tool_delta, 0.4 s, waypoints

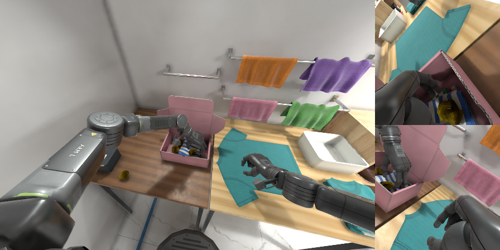R 250 531 290, -19 95 24, -6 -26 96, 8, tips 15 30 124, 15 64 125, 7 44 74, -10 40 66, -22 39 59. L 40 615 454, -7 99 12, -98 -9 20, 54, tips 15 -12 124, 24 -81 125, 7 -81 125, -10 -40 66, -21 -39 60. Base. Head 8 42. Camera 1433, 0 68 73, 100 0 0

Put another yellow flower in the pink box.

R500500500500500500501t500500500i500501500r500500500l500500501 L505520437500500500499t500500500i500500500m500500500r500500500l500500500 B500500500
